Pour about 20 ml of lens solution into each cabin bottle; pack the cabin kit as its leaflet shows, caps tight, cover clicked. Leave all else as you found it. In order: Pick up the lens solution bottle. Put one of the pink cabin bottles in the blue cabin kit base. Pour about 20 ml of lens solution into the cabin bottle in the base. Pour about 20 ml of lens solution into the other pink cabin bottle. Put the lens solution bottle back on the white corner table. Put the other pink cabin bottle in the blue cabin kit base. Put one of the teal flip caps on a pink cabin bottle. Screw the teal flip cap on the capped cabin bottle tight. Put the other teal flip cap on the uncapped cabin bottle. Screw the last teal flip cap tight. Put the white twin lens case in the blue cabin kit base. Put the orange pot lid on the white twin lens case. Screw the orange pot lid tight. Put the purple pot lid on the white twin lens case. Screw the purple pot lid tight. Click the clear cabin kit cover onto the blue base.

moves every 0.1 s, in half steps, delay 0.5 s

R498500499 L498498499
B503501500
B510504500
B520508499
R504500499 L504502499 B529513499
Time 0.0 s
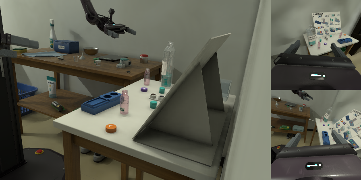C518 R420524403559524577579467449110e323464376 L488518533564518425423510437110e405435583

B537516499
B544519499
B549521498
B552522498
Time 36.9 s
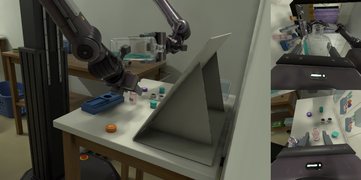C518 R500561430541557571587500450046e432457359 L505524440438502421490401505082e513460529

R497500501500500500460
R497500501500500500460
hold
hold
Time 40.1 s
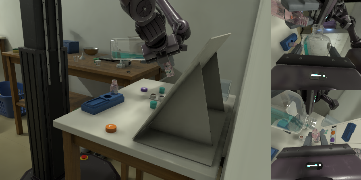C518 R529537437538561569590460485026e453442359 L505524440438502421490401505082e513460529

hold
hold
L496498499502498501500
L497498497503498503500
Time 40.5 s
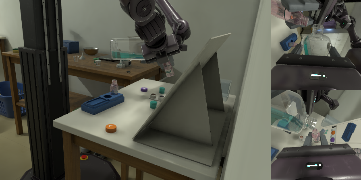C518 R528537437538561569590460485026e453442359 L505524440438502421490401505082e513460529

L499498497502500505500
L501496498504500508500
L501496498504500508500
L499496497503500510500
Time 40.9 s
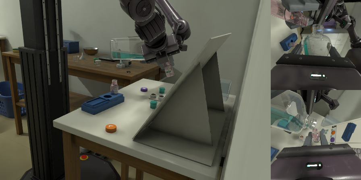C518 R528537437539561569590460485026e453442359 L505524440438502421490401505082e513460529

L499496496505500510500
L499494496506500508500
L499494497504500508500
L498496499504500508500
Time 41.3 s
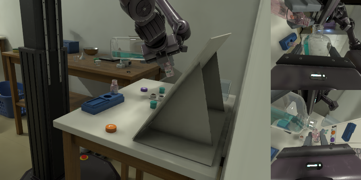C518 R529537437539561569590460485026e453442359 L505524440439502421494400502082e513460529

R496500499 L498496499502500505500
L498496499501500503500
L496496499501500503500
hold
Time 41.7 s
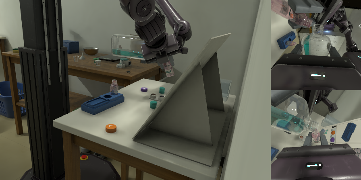C518 R528537437539561569590460485026e453442359 L506523439439500421501400499082e513461527

hold
hold
hold
hold
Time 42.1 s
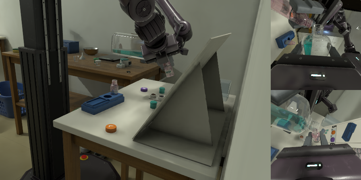C518 R528537437538561569590460485026e453442359 L506523439439499421504400498082e513461527

hold
hold
hold
hold
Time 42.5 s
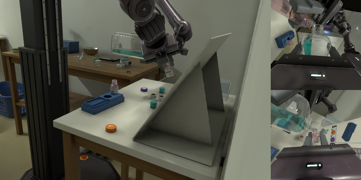C518 R528537437539561569590460485026e453442359 L506523439439499421504400498082e513461527

L498498499501500503500
hold
L496496499501500503500
L496494499501500503500
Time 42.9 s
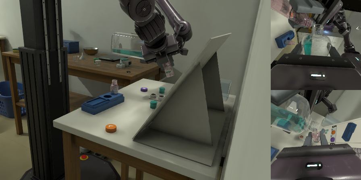C518 R528537437539561569590460485026e453442359 L506523439439499421504400498082e513461527

L496496499501500503500
L496496501502500505500
hold
L498496499501500503500
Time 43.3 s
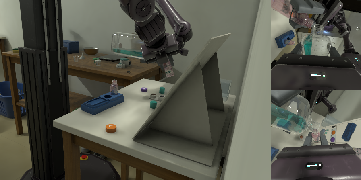C518 R528537437539561569590460485026e453442359 L506523439439499421505400497082e514461526

L498496499501500503500
L496496499501500503500
L496496499
hold
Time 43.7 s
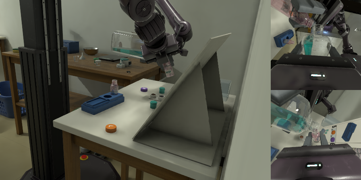C518 R528537437539561569590460485026e453442359 L506523439439498421508400496082e513461526

hold
hold
hold
L498496499501500503500
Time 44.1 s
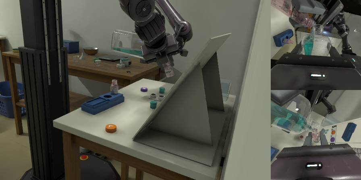C518 R528537437538561569590460485026e453442359 L506522439439498421509401495082e513461526

hold
hold
hold
hold
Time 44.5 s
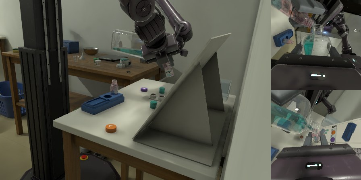C518 R528537437539561569590460485026e453442359 L506522439439498421509401495082e513461526

hold
hold
hold
hold
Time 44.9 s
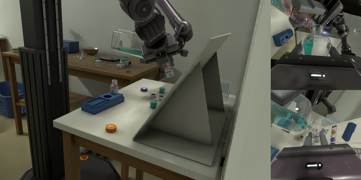C518 R528537437539561569590460485026e453442359 L507522439439498421510401495082e514461526

hold
hold
hold
hold
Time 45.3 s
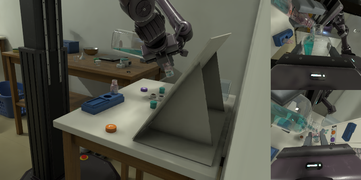C518 R528537437539561569590460485026e453442359 L507522439439498421510401495082e514461526

hold
L496498501
L496500501498500495500
L494504500495500490500
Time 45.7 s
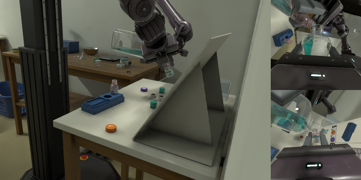C518 R528537437538561569590460485026e453442359 L507522439439498421510401495082e514461526

L494506500494500485500
L496506501493500485500
L496504501494500487500
L496502501496500488500
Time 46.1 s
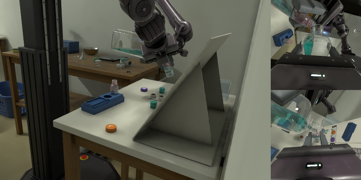C518 R528537437538561569590460485026e453442359 L506522439439498421510401495082e514461526

L496500501497500490500
L496498501498500495500
hold
hold
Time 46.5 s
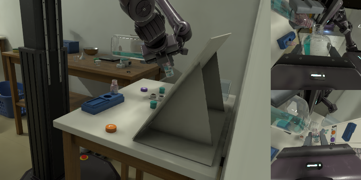C518 R528537437539561569590460485026e453442359 L506524439439500421499400500082e514460527

hold
hold
hold
hold
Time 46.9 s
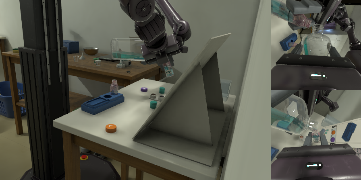C518 R528537437539561569590460485026e453442359 L506525440439502421493400503082e513460528

hold
hold
hold
hold
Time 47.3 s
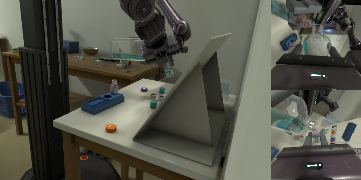C518 R528537437538561569590460485026e453442359 L506525440439502421493400503082e513460528

hold
hold
hold
hold
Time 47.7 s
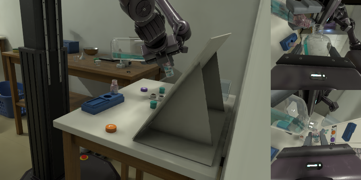C518 R528537437538561569590460485026e453442359 L506525439439502421493400503082e513460528

R513510492 L483482505502496501500
R527514482 L473468512507492498500
R521488471502504501500 L478470520515482494500e443482599
R507456460505508504500 L488476523522470491500e441460611
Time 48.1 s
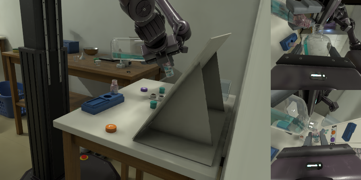C518 R528537437538561569590460485026e453442359 L506525439439502421493400503082e513460528

R492432455508510507500 L501484528529462489500e441446604
R476414458508512507500 L518494534530458487500
R466408463508512507500 L531504538531458483500
R459408467510510508500 L539512539532460481500
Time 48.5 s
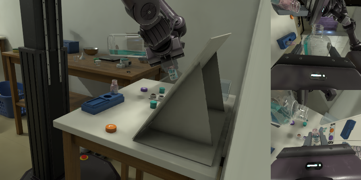C518 R532539434538561569590460485026e455443361 L503521441443506418491400499082e508460536

R448416473510510508500e440450452 L543516540529460478500
R436424476509510510500 L544518543530462474500
R423454478509510510500 L543516542529464472500
R413494476509512510500 L543512542528464469500
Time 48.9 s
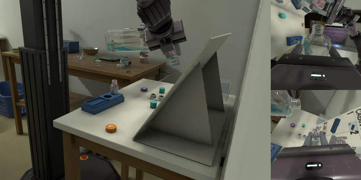C518 R529520424542559569590467473026e445432347 L506519449474533409485406470082e492446563

R412534478509512510500 L544510545528466467500
R425564478507510509500 L543508547529468466500
R440580479507510509500 L543504547528470463500
R448588478507512511500 L542502549526472460500
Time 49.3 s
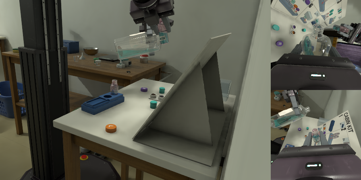C518 R518505419544557569590474465026e434424339 L515522457504553415480417447082e488438569

R453590475507512511500 L540500550526474460500
R454590474507510509500 L535498550527476459500
R455588472506510508500 L535498550526480456500
R457586470505510510500 L534500548526482456500
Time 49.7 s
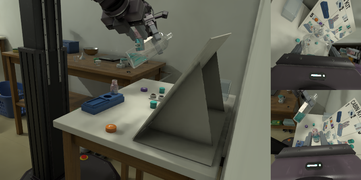C518 R500514414546556569588483456026e419425336 L525524467539563433477437426082e481435572

R466572476505510510500 L534506543525486453500
R476550483 L527516537525488452500
R486526491501504503500 L518526527524490455500
R495508496 L509534516521494463500
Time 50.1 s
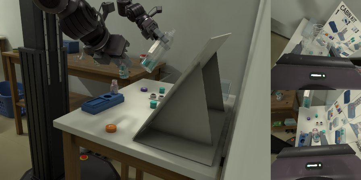C518 R489537407547556568584494447026e415435340 L536524480573555459476465410082e466444568

L502536505513498475500
L498536499506500487500
L498534499
L497528501
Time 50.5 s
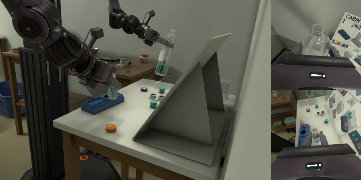C518 R484549403548556567582499443026e415441343 L542526487590534475477488403082e459453561

L497518501
L497508501
hold
hold
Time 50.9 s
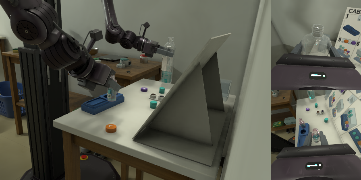C518 R483549403548556567582500442026e415442343 L543535489595521479478501402082e456464548

hold
hold
hold
hold
